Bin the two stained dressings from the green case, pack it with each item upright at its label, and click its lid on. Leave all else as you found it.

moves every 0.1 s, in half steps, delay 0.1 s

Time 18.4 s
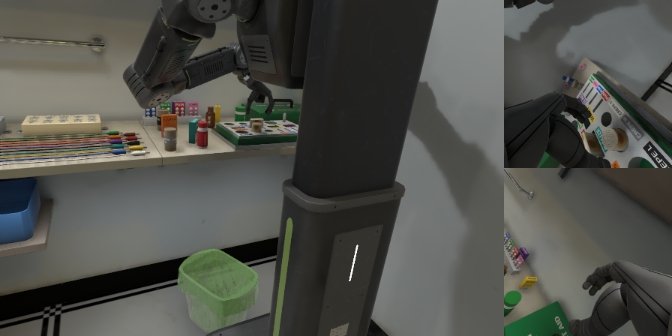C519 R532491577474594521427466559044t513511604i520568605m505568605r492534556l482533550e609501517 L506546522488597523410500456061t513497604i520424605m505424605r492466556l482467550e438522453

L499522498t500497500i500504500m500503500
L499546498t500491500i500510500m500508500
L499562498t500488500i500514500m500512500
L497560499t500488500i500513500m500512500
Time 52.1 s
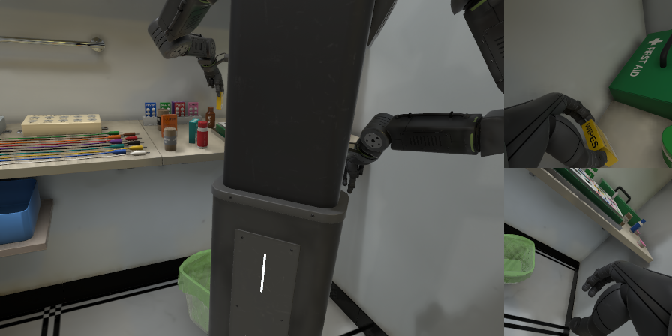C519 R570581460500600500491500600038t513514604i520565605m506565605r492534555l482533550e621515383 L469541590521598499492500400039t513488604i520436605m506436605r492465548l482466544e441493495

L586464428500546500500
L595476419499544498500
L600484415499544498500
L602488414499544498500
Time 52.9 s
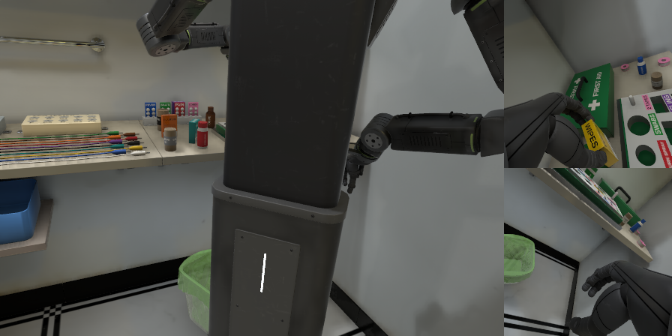C519 R570581461500600500491500600038t513514604i520565605m506565605r492534555l482533550e621515383 L500532564517598489442501419039t513488604i520436605m506436605r491465548l482466544e435493490

L592510422500546500500
L577530434499546498500
L562550449499544498500
L541566467499540498500
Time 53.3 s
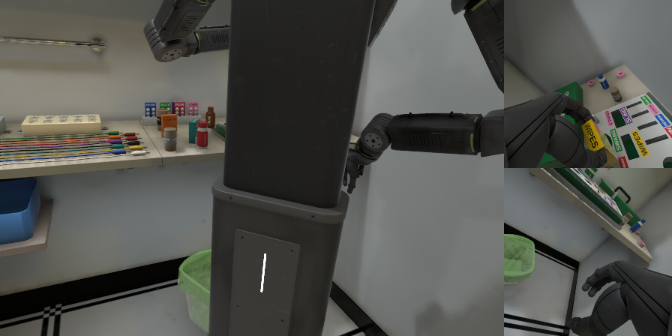C519 R570581460500600500491500600038t513514604i520565605m506565605r492534555l482533550e621515383 L516533551512598485422500438039t513488604i520436605m506436605r491465548l482466544e440497491

L523570481500532500500
L509550490
L502524495500508500500
L499506498
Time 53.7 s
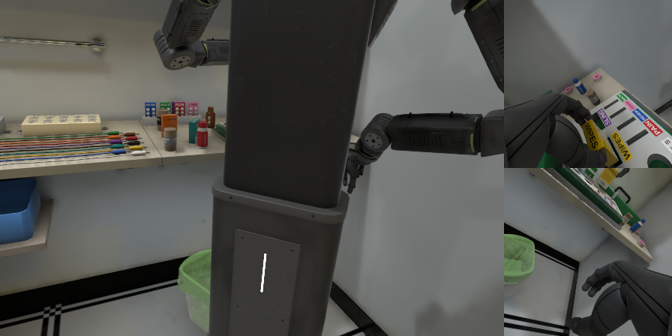C519 R570581461500600500491500600038t513514604i520565605m506565605r492534555l482533550e621515383 L522545546509598482411500455039t513488604i520436605m506436605r491465548l482466544e445501491

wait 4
L499498498
hold
L497498499
hold
L499498498
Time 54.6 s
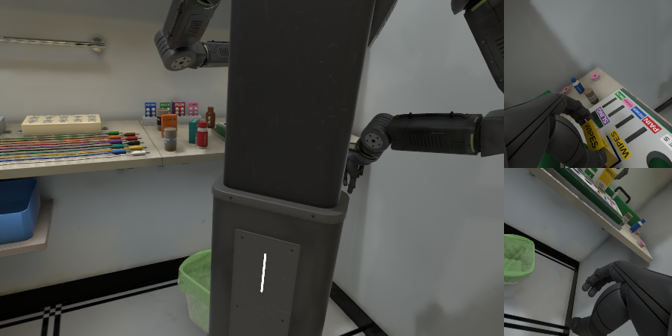C519 R570581460500600500491500600038t513514604i520565605m506565605r492534555l482533550e621515383 L521546546509598482410500456039t513488604i520436605m506436605r491465548l482466544e446501491

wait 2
L502500499499500503500
L506502500498502505500
L508502499497502508500
hold
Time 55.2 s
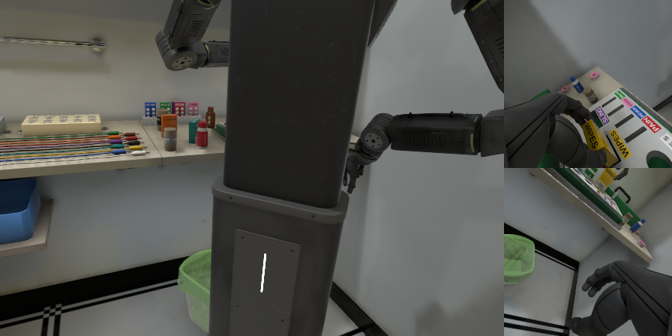C519 R570581460500600500491500600038t513514604i520565605m506565605r492534555l482533550e621515383 L522546546507598481410498456039t513488604i520436605m506436605r491465548l482466544e446501492

L502502499
L499506498500500500500
L499510496
L499512496
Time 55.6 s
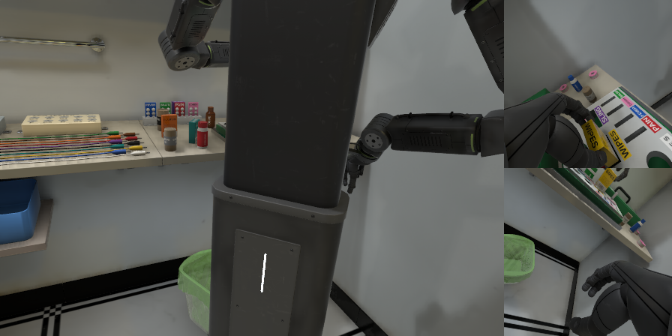C519 R570581461500600500491500600038t513514604i520565605m506565605r492534555l482533550e621515383 L522547547506598480410496457039t513488604i520436605m506436605r491465548l482466544e448501493

L501512497
L501512497
L501512497
L499512498
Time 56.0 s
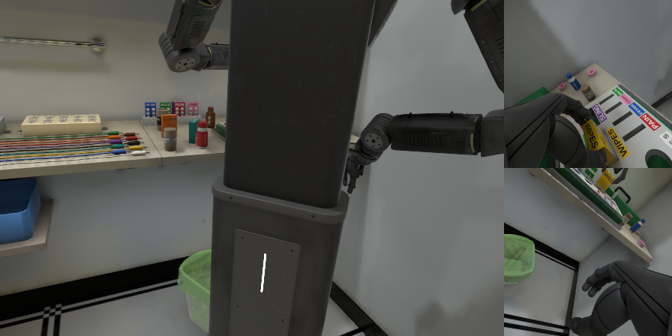C519 R570581461500600500491500600038t513514604i520565605m506565605r492534555l482533550e621515383 L522550546506598480410496457039t513488604i520436605m506436605r491465548l482466544e448502492

L499512498
L499512498
L499512498
L500512500
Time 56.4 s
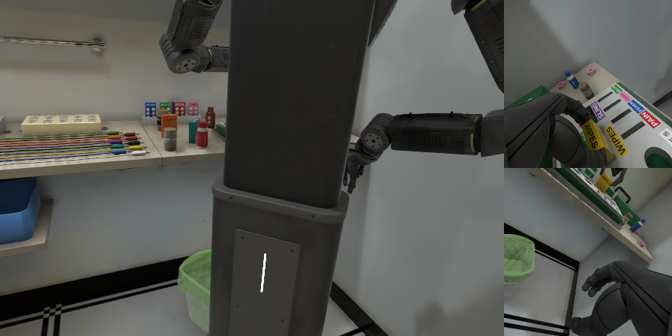C519 R570581460500600500491500600038t513514604i520565605m506565605r492534555l482533550e621515383 L522552546506598480410496457039t513488604i520436605m506436605r491465548l482466544e449503492

L499510498
L499510498
L499512498
L499512498
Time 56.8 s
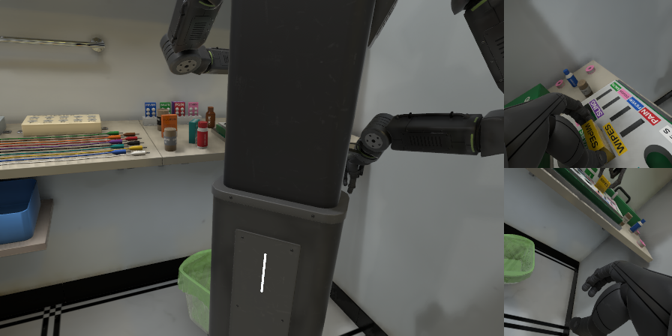C519 R570581461500600500491500600038t513514604i520565605m506565605r492534555l482533550e621515383 L522554546506598480410496457039t513488604i520436605m506436605r491465548l482466544e449504492

L501512497
L501512497
L501510497
L499498498t502487498m499506499r500499499l500499499
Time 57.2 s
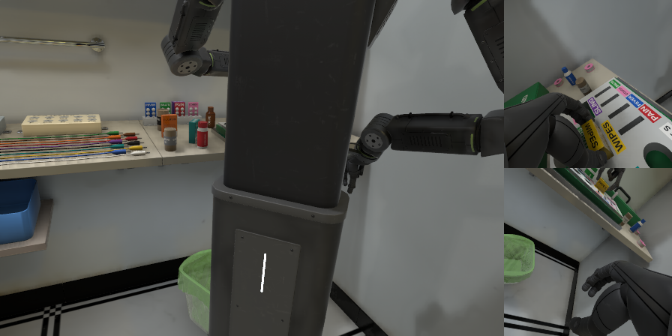C519 R570581460500600500491500600038t513514604i520565605m506565605r492534555l482533550e621515383 L522556546506598480410497457039t513488604i520437605m506437605r491465548l482466544e450504491

hold
hold
hold
hold
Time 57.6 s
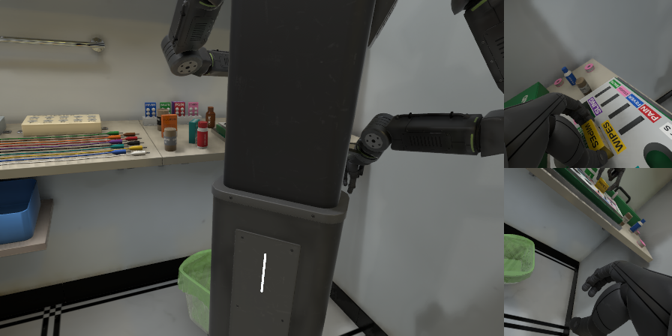C519 R570581461500600500491500600038t513514604i520565605m506565605r492534555l482533550e621515383 L522556547506598480410496457039t514488604i520436605m505437605r491464547l482465543e450504491

hold
Lt500487498r500499500
Lt500494500i500503500m500503500
Lt500501500i500499500m500499500r500501500
Lr500501500
Lt500501500i500498500m500498500
Lt500501500i500498500m500498500
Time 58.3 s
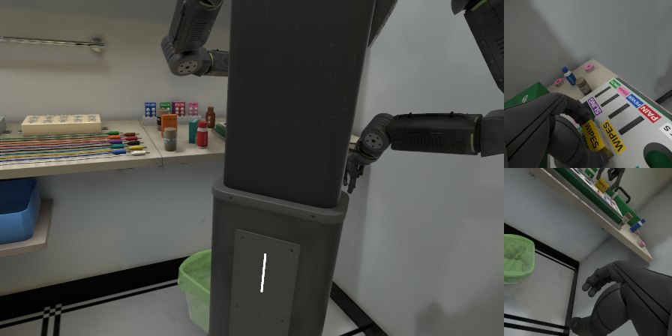C519 R570581460500600500491500600038t513514604i520565605m506565605r492534555l482533550e621515383 L522556546506598480410496457042t514490604i520435605m505435605r492465547l482465543e450504491

Lt500503500i500497500m500497500
Lt500505500i500494500m500494500r500501503l500502502
Lt499504500l500501504
Lt499501500r500501506
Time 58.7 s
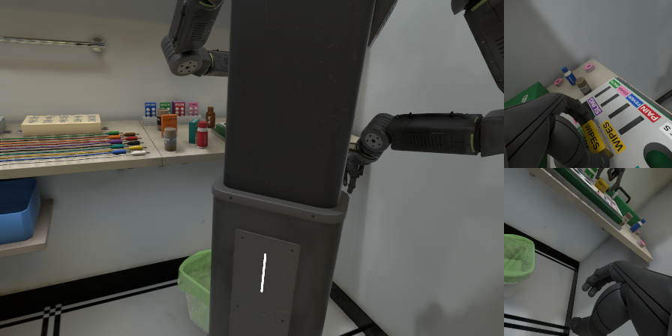C519 R570581461500600500491500600038t513514604i520565605m506565605r492534555l482533550e621515383 L522556546506598480410496457050t514493605i520430605m505430605r492466548l482466544e450504491

Lt499499500l501500502
Ll500500501
Lr500500502l500500501
L499482498500498500500r500500502l500500501
L499458498500494500500l500500501
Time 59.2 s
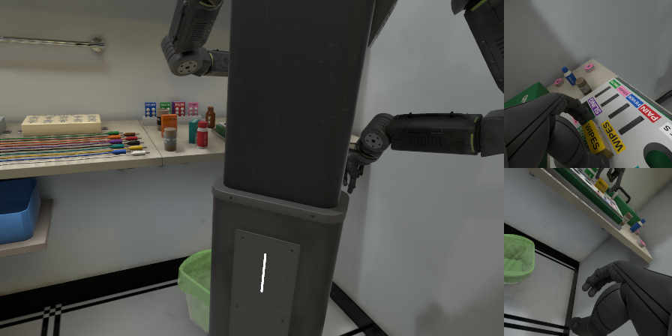C519 R570581460500600500491500600038t513514604i520565605m506565605r492534555l482533550e621515383 L522556546506598480410496457052t513493605i520428605m505428605r492466553l482467547e450504491

L488444502503484501500l500500501
L469446510503470503500r500500501l500500501
L449460517502460506500l501501502
L431476526502456506500
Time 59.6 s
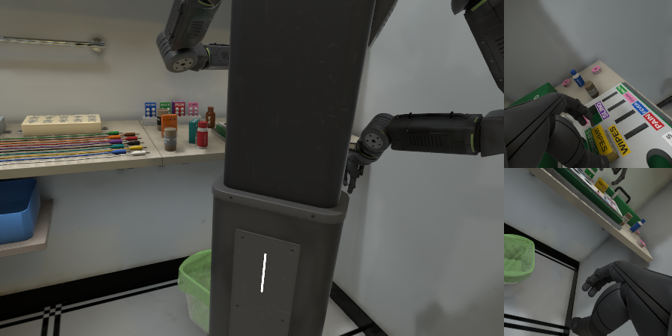C519 R570581461500600500491500600038t513514604i520565605m506565605r492534555l482533550e621515383 L520549547507598481414496449052t513493605i520428605m505428605r492466555l481467548e446502491

L420488531502454506500
L414494533505454507500
L414494533505454507500
L414494533505456507500
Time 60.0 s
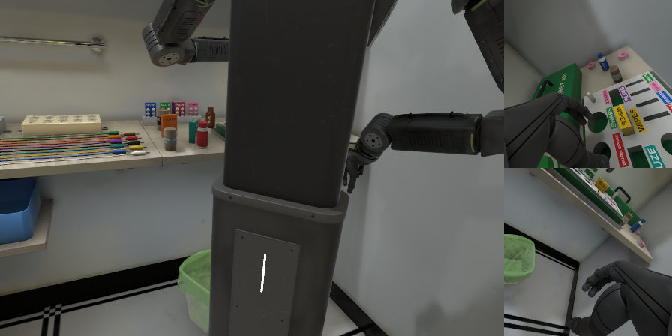C519 R570581461500600500491500600038t513514604i520565605m506565605r492534555l482533550e621515383 L507545553508599485432494427052t513493605i520428605m505428605r492466556l482468550e437499488

L416496532503456507500
L416494532503454507500
L417494534505454507500
L416494532504454505500
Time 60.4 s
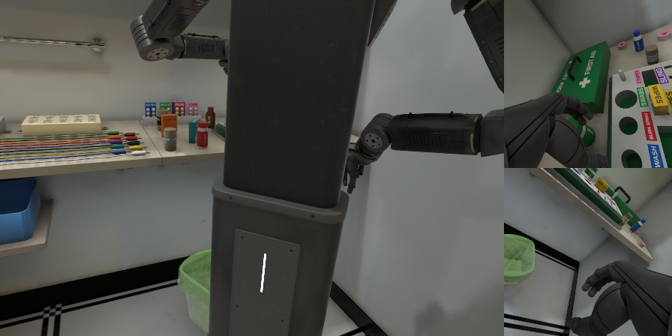C519 R570581460500600500491500600038t513514604i520565605m506565605r492534555l482533550e621515383 L492545559508599489455494411052t513493605i520428605m505428605r492466556l482468550e432495484

L416494532505454507500
L416494532503454507500
L416494532503454507500
L416494532505454507500
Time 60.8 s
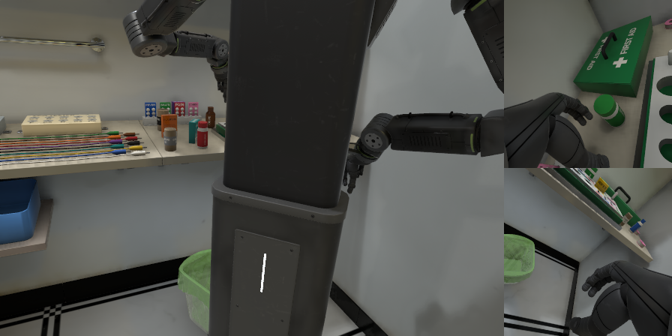C519 R570581461500600500491500600038t513514604i520565605m506565605r492534555l482533550e621515383 L477544565507600493482494402052t513493605i520428605m505428605r492466556l482468550e428493482

L416494532505454507500
L416494532505454507500
L416494532503454507500
L419494533503456507500
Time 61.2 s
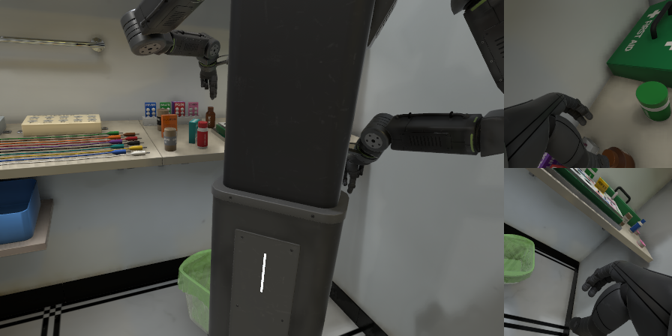C519 R570581461500600500491500600038t513514604i520565605m506565605r492534555l482533550e621515383 L461543571505600497511496401052t513493605i520428605m505428605r492466556l482468550e428493482

L422494532503458507500
L427494528503460507500
L446494521504470505500
hold
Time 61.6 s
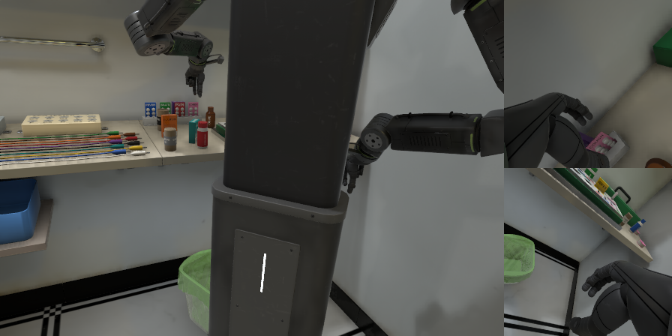C519 R570581461500600500491500600038t513514604i520565605m506565605r492534555l482533550e621515383 L447542577502600499537499407052t513493605i520428605m505428605r492466556l482468550e430493484

L492498501501494502500
hold
hold
hold
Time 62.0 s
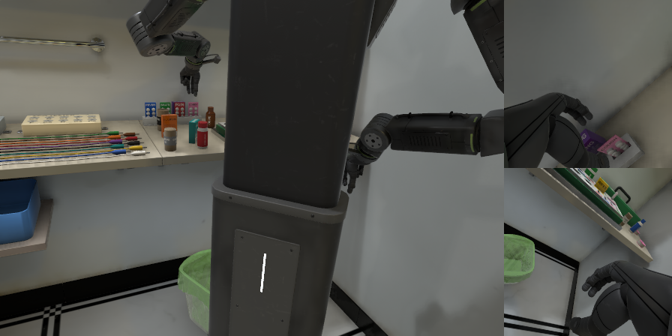C519 R570581461500600500491500600038t513514604i520565605m506565605r492534555l482533550e621515383 L443542579500600500544500410052t513493605i520428605m505428605r492466556l482468550e430493485

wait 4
Lt500497500i500503500m500504500
Lt500495500i500505500m500505500
Lm500505500
Lt500495500i500505500m500505500
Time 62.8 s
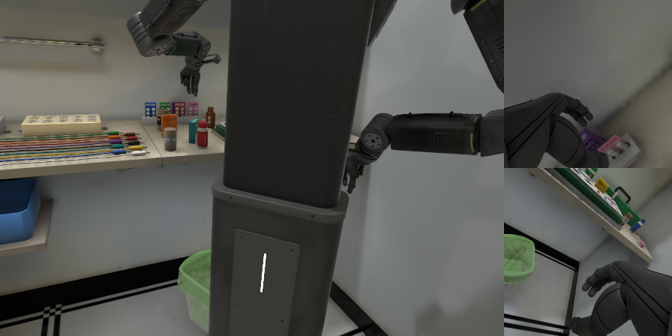C519 R570581461500600500491500600038t513514604i520565605m506565605r492534555l482533550e621515383 L443542579500600500544500410047t513491605i520431605m505431605r492466556l482468550e430493485

Lt500496500i500505500m500505500
Lt500496500i500505500m500505500
Lt500496500i500505500m500505500
Lt500496500i500505500m500505500
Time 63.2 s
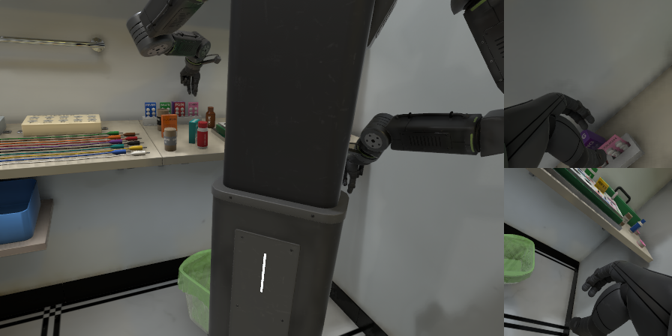C519 R570581461500600500491500600038t513514604i520565605m506565605r492534555l482533550e621515383 L443542579500600500544500410036t513486605i520437605m505437605r492466556l482468550e430493485

Lt500496500i500505500m500505500
Lt500496500i500506500m500505500
Lt500495500i500506500m500506500
Lt500495500i500506500m500506500
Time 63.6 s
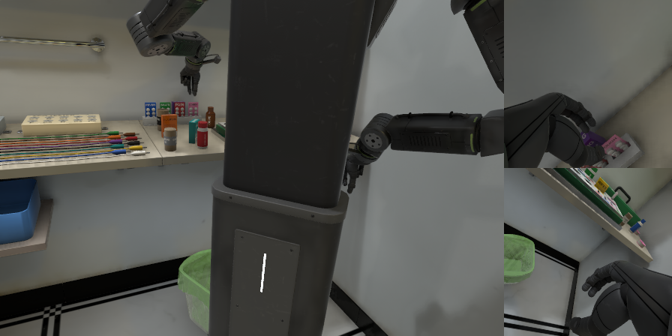C519 R570581461500600500491500600038t513514604i520565605m506565605r492534555l482533550e621515383 L443542579500600500544500410025t513481605i520443605m505443605r492466556l482468550e430493485

Lt500495500i500506500m500506500
Lt499495500i500506500m500506500
Lt499495500i499506500m500506500
Lt500495500i499506500m500506500
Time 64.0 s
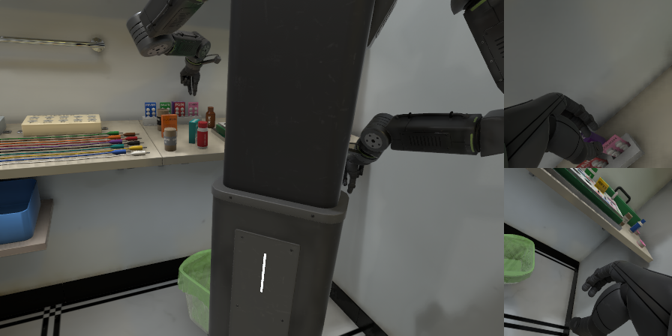C519 R570581461500600500491500600038t513514604i520565605m506565605r492534555l482533550e621515383 L443542579500600500544500410012t513476605i520450606m505451606r492466556l482468550e430493485

Lt500495500i500506500m500506500
Lt500494500
Lt500494499
Lt500494499
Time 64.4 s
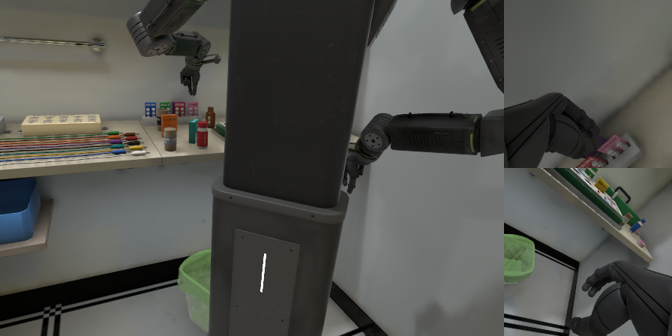C519 R570581461500600500491500600038t513514604i520565605m506565605r492534555l482533550e621515383 L443542579500600500544500410000t513470605i520457606m505458606r492466556l482468550e430493485

Lt500497499i499502499m500501499
Lt501494498i499504499m500504498r500500498l500499499
L504502499t501490496i498506498m499506497r500500497l500500498
L504520499t500497499i499502499m500502499l501500498
L503538497m500501499r500500497l500500498
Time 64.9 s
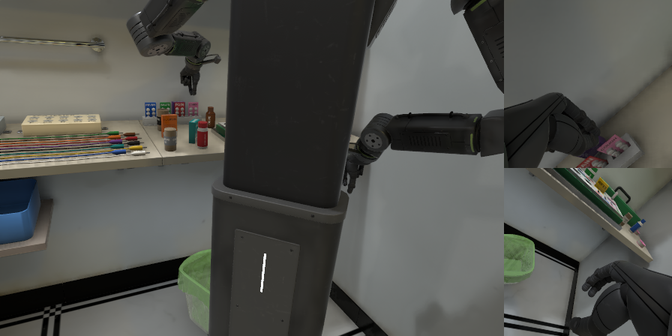C519 R570581461500600500491500600038t513514604i520565605m506565605r492534555l482533550e621515383 L443543579500600500544500410000t513465604i520459605m505459605r492466554l482467549e431493485

L502550495
L503550497t501496499r500499498l500499499
L503534497l500499499e509508501
Li500501499m500500501
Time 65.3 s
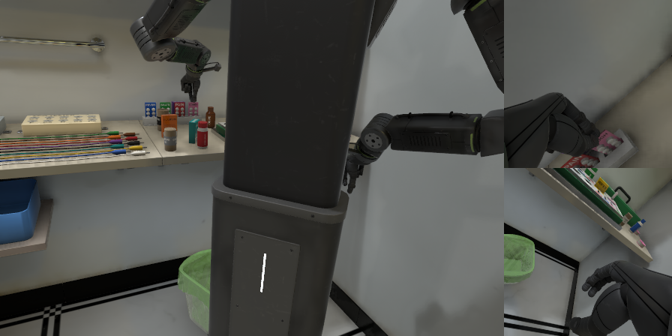C519 R570581461500600500491500600038t513514604i520565605m506565605r492534555l482533550e621515383 L443550579500600500544500410000t512467604i519461604m505461603r492466551l482467547e433496485

L500518496500500500500t501492497i500502499m500501501
L499518498
hold
hold
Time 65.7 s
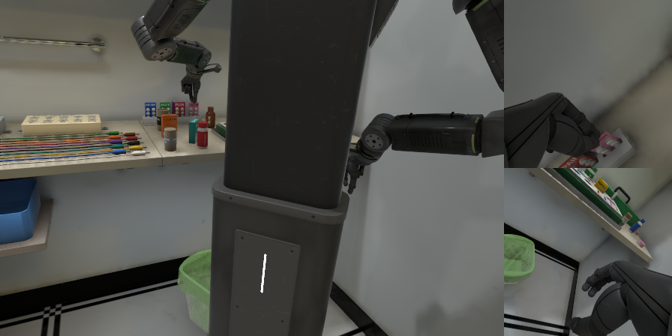C519 R570581460500600500491500600038t513514604i520565605m506565605r492534555l482533550e621515384 L443550579500600501544501410000t512468604i519462604m505463602r492466551l482466546e433496486

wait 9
L500510496
L500484496
L501454497500502500500
L503418497506512498500t501491498i500499500m500500501
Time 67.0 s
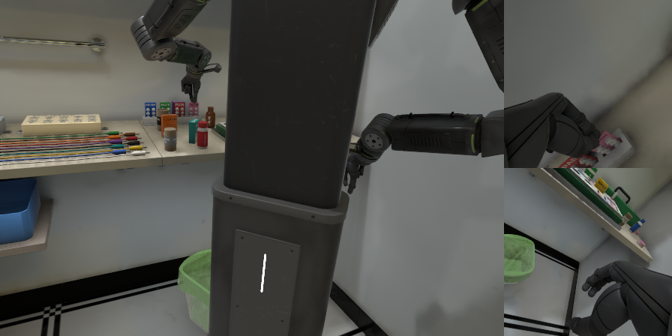C519 R570581460500600500491500600038t513514604i520565605m506565605r492534555l482533550e621515384 L444550579500600500544500410000t512468604i519462604m505462603r492466551l482466546e433496485

L512398491511522496500t501490497i499500500m500501499r500499499l500500499
L529402480513534495500t501489497i499501500m500502499r500499498
L549422472512540498500t502489496i499503499m500503498l500499498
L574448463511544500500t502489496r500500498
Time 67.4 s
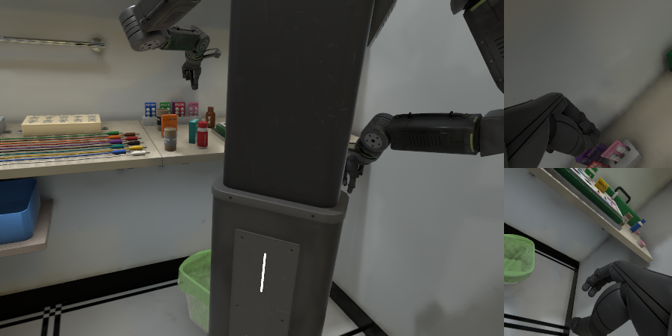C519 R570581461500600500491500600038t513514604i520565605m506565605r492534555l482533550e621515383 L445535578502600505534505406000t512466604i519460605m505461604r492465550l482466545e425489482

L593468458510546503500t501489496r500499498l500499498
L610486451506546504500t500494498i499502499m499501499
L619494448505546507500t500497499i500501500m499500500
L626502443505546507500m499500500r500501501l501501501e510512505
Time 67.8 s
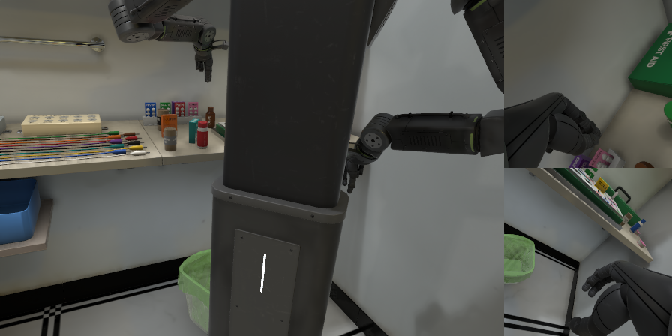C519 R570581461500600500491500600038t513514604i520565605m506565605r492534555l482533550e621515384 L460528572502599511507511401000t513465604i520460605m506460604r492464548l482465543e421486479

L626502443505546509500t501497499r500501502l501501502
L626504443505546509500r500501502
L626502443505546507500r500500502l500500502
L626504443503546507500l500500501
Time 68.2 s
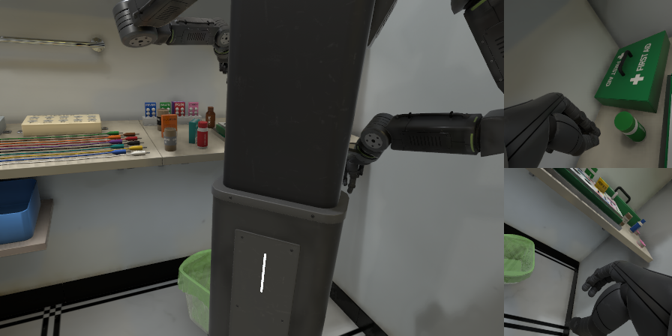C519 R570581461500600500491500600038t513514604i520565605m506565605r492534555l482533550e621515384 L482528563500599514479513403000t513466604i520460605m505460604r492465549l482466545e424489480

L626502443504546509500
L626504443505546509500
L624502444505546507500
L625502446505546507500
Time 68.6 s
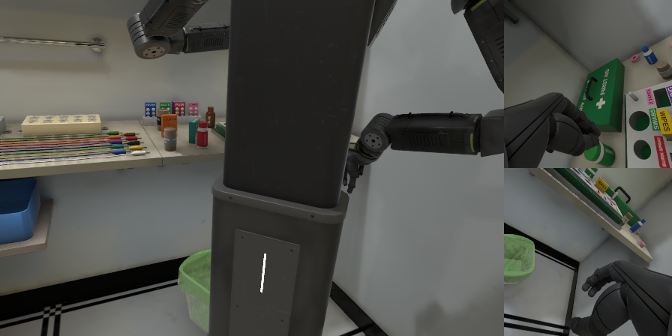C519 R570581461500600500491500600038t513514604i520565605m506565605r492534555l482533550e621515384 L504529553498599516452513413000t513466604i520460605m505460604r492465550l482466546e431496484

L623504446505544507500
L619508448504544509500
L612512451502544510500
L597526456498544511500
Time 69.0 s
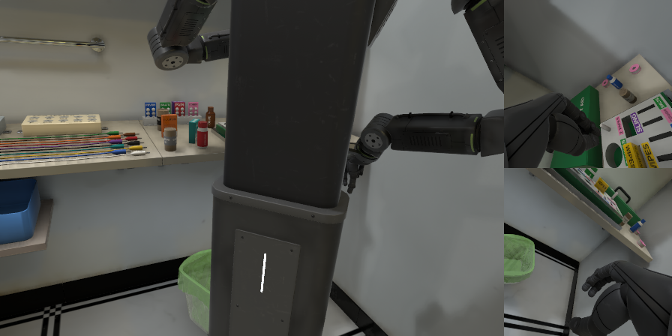C519 R570581461500600500491500600038t513514604i520565605m506565605r492534555l482533550e621515383 L526530544498598519430513430000t513466604i520460605m505460604r492465550l482466546e443502489

L578540464494542513500
L551552476492536514500
L527552487492526512500
L510536494495516508500
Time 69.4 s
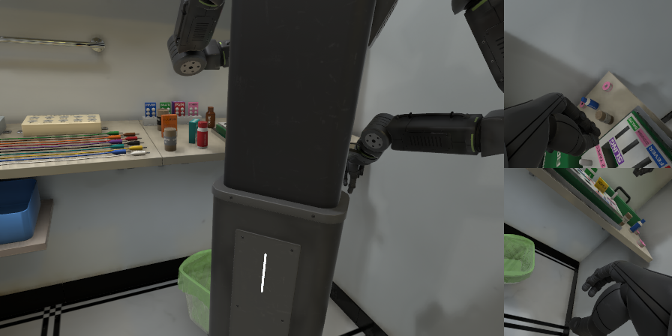C519 R570581460500600500491500600038t513514604i520565605m506565605r492534555l482533550e621515383 L541537538495598518413504450000t513466604i520460605m505460604r492465550l482466546e454504493

hold
hold
hold
hold
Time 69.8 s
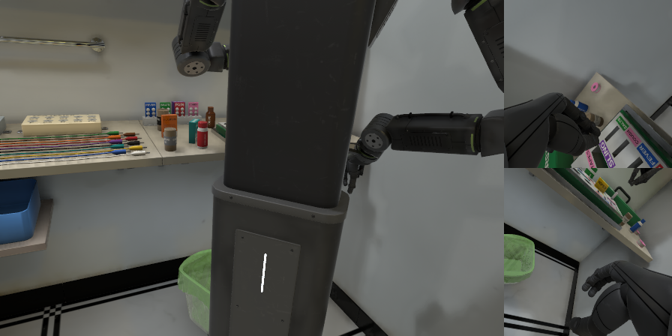C519 R570581460500600500491500600038t513514604i520565605m506565605r492534555l482533550e621515383 L543541537492598516410500456000t513466604i520460605m505460604r492465550l482466546e456505494

hold
hold
L497500499
hold
